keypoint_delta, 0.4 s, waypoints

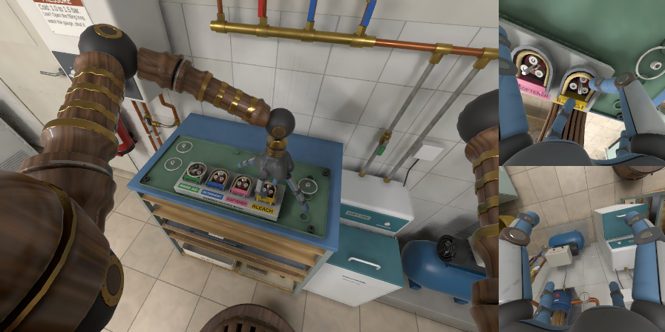R 820 450 153, 0 100 0, -25 0 97, 195, tips 0 -110 179, 109 0 179, 0 109 179, -109 0 179. L 74 627 448, -2 100 -3, 65 4 76, 45, tips 0 32 177, 146 0 158, -1 -33 179, -146 0 158. Base. Camera 709, 0 75 66, 100 0 0

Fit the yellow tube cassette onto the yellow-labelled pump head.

R500500500501500500501501500m500500500 L503522504493503493487493485t500505504i500500500m501499500r500500500 B500500500
